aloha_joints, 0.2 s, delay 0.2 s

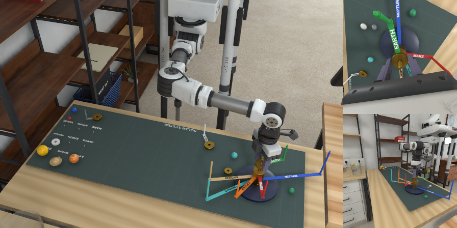R joints 2 96 -91 87 -84 89 -39, 669 377 133, 0 0 -100, 84 55 0, 41. Torso joints 641. Base. Camera 1542 305 1086, -72 -21 -66, -29 96 0
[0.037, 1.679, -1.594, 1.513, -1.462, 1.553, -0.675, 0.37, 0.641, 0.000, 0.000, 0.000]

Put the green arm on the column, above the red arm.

[0.038, 1.644, -1.629, 1.522, -1.496, 1.515, -0.668, 0.28, 0.641, 0.000, 0.000, 0.000]
